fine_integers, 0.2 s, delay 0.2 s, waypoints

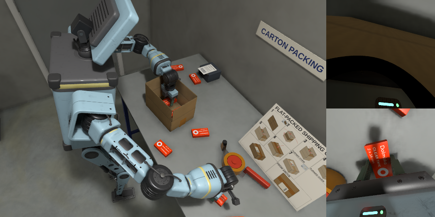R 471 -550 16, 0 0 -100, -89 -45 0, 49. L 431 75 33, -1 0 -100, 34 -94 0, 49. Base. Camera 100 -817 1066, 20 62 -76, 96 -29 2
47106,-55012,1554,-26750,16407,-19,4899,43052,7464,3262,30953,5361,-101,4918,0,0,0

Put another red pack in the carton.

47107,-54595,5451,-26886,16218,-104,4715,43033,7528,2946,30921,5426,14,6118,-18,48,-4
